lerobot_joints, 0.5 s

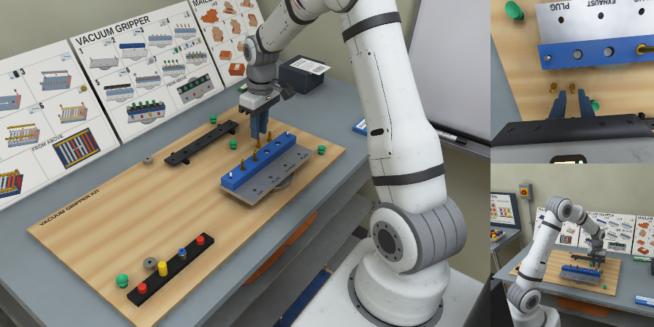R joints 25 30 103 0 46 -25, 540 -221 63, 0 0 -100, 0 100 0, 22. Torso joints 435. Base. Camera -35 549 680, 50 -62 -60, -78 -63 1
{"j1.pos": 24.8, "j2.pos": 30.0, "j3.pos": 103.3, "j4.pos": 0.2, "j5.pos": 46.5, "j6.pos": -25.0, "grip.pos": 20, "t1.pos": 435.3, "forward.pos": 0.0, "left.pos": 0.0, "turn_left.pos": 0.0}

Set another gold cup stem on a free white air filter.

{"j1.pos": 24.8, "j2.pos": 31.8, "j3.pos": 103.9, "j4.pos": 0.2, "j5.pos": 44.1, "j6.pos": -25.0, "grip.pos": 20, "t1.pos": 435.3, "forward.pos": 0.0, "left.pos": 0.0, "turn_left.pos": 0.0}
